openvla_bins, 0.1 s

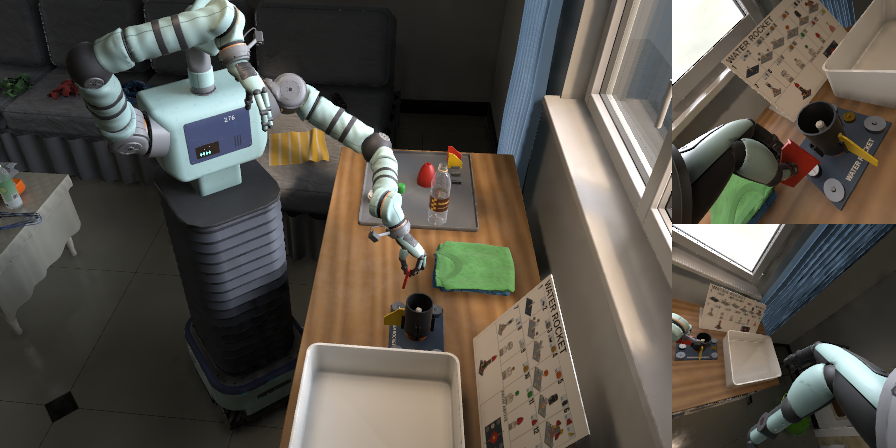R -167 -233 1233, 2 77 63, 53 53 -66, 81, tips 13 -10 103, 18 89 104, 3 90 105. L 194 128 1538, -10 81 57, -93 -29 24, 0, tips 13 -34 104, 17 -45 105, 3 -46 105. Base. Camera 1242, -2 -77 -63

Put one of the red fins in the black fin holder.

128 128 128 128 128 128 255 128 128 128 128 128 128 128 128 128 133 134 130 128 128 128 0 128 128 128 128 128 128 128 128 128 128 128 128
